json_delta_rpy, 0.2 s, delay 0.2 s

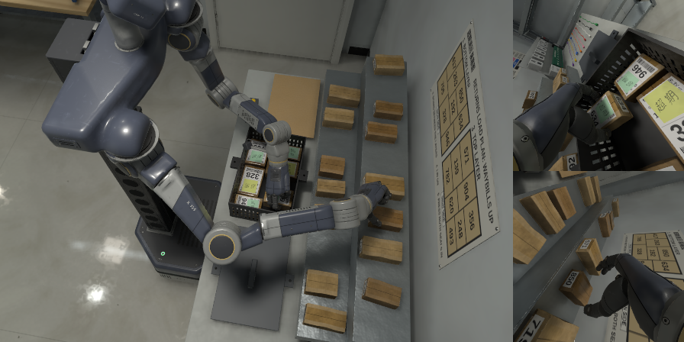R 720 -140 247, 64 -2 -77, 3 100 0, 75, tips 15 2 124, 24 92 125, 6 91 125, -10 41 66, -21 39 59. L 426 -78 85, 26 -2 -97, 5 100 0, 56, tips 15 -12 125, 24 -82 126, 7 -82 125, -10 -43 56, -22 -42 51. Base. Camera 448 -649 1312, -8 47 -88, 98 18 0

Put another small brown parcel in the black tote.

{"left": {"position": {"x": 0.1, "y": 0.3, "z": -14.1}, "grip": 0.42}}
